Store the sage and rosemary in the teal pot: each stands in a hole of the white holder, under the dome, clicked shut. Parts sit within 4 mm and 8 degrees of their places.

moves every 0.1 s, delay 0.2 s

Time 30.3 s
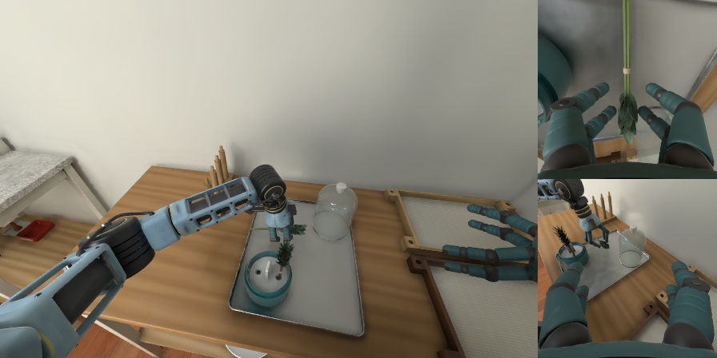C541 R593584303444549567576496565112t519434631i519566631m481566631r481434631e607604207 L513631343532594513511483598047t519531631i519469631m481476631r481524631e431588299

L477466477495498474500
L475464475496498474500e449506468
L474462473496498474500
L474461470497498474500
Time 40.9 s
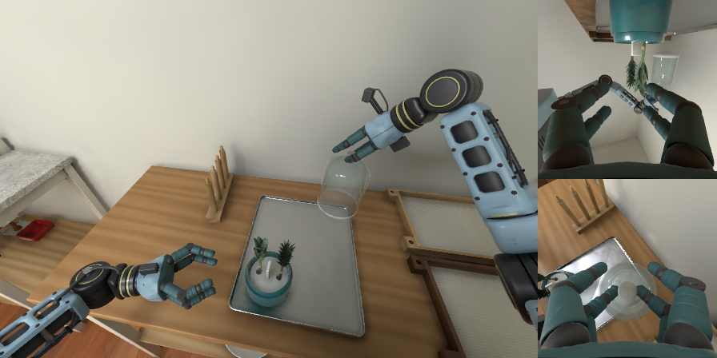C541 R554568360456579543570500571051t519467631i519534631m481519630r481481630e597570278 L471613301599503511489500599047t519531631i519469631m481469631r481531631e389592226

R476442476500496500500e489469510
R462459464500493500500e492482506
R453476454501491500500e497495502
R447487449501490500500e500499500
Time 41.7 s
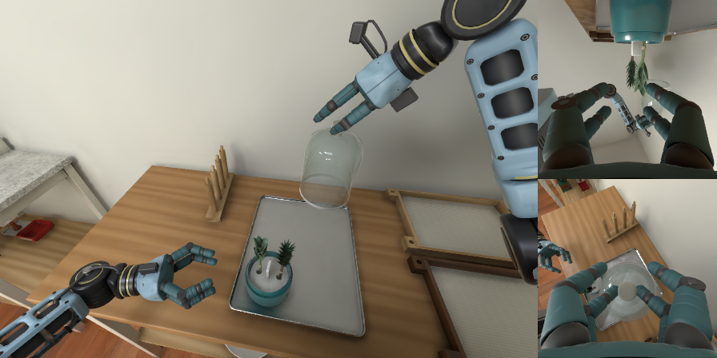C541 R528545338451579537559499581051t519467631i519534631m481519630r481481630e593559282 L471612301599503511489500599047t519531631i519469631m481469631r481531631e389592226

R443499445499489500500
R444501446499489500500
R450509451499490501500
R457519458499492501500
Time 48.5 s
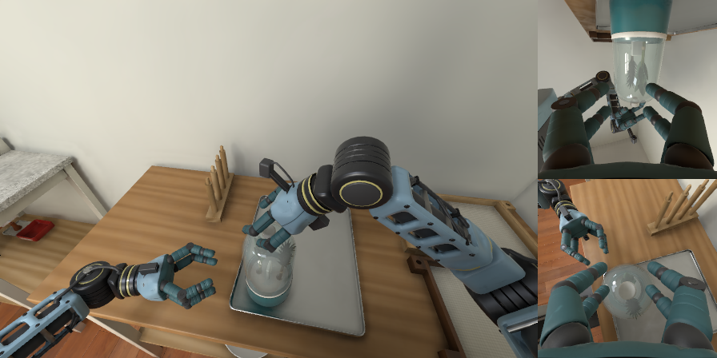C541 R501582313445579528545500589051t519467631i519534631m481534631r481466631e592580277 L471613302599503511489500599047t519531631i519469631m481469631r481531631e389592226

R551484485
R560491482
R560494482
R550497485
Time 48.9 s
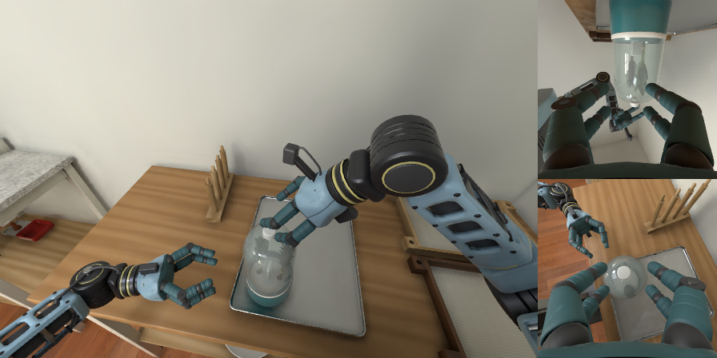C541 R514576309445579528545500589051t519467631i519534631m481534631r481466631e601579272 L471613302599503511489500599047t519531631i519469631m481469631r481531631e389592226

R538499488
R524500493
hold
hold
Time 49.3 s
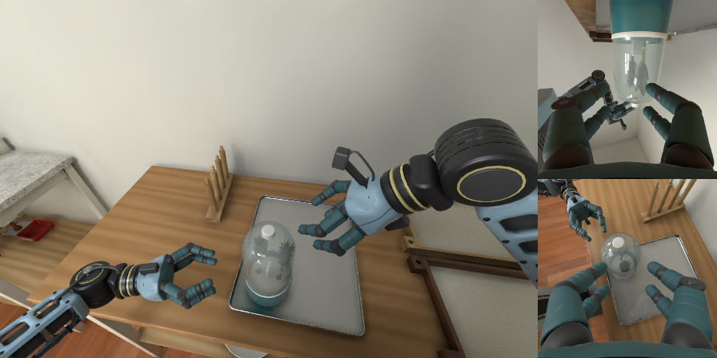C541 R527575305445579528545500589051t519467631i519534631m481534631r481466631e610579263 L471613302599503511489500599047t519531631i519469631m481469631r481531631e389592227

R502500498
hold
hold
hold
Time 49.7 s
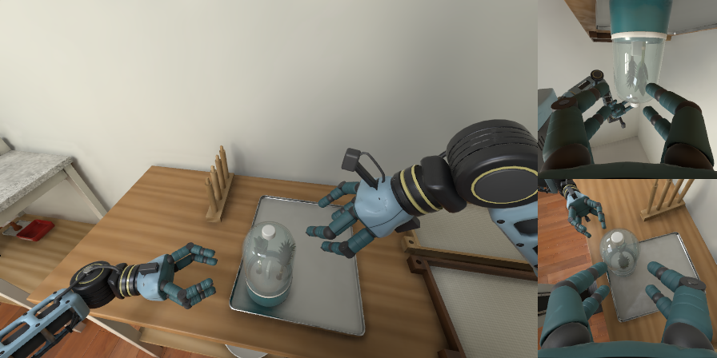C541 R528575305445579527545500589051t519467631i519534631m481534631r481466631e611579262 L471613302599503511489500599047t519531631i519469631m481469631r481531631e389592226

hold
hold
hold
hold
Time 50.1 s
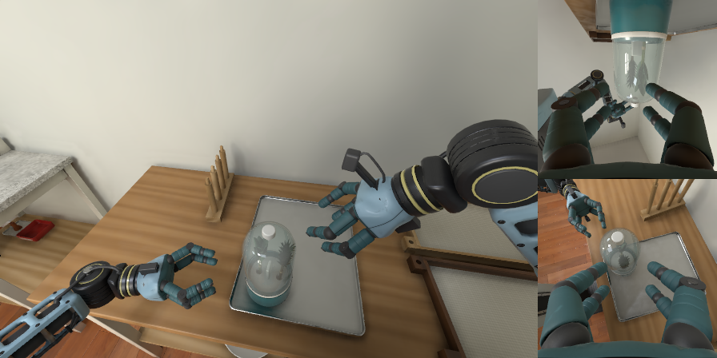C541 R528575305445579527545500589051t519467631i519534631m481534631r481466631e611579262 L471613302599503511489500599047t519531631i519469631m481469631r481531631e389592226

hold
hold
hold
hold
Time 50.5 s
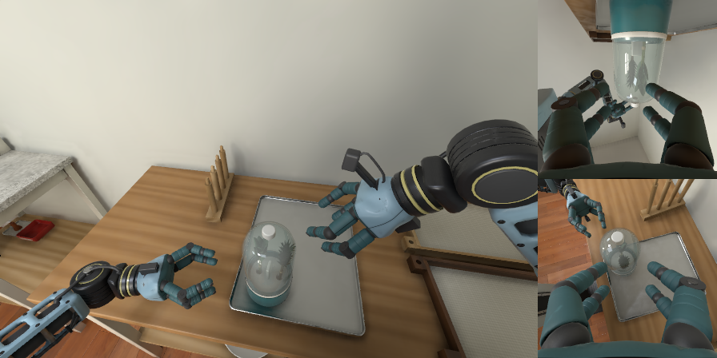C541 R528575305445579527545500589051t519467631i519534631m481534631r481466631e611579262 L471613302599503511489500599047t519531631i519469631m481469631r481531631e389592226

done
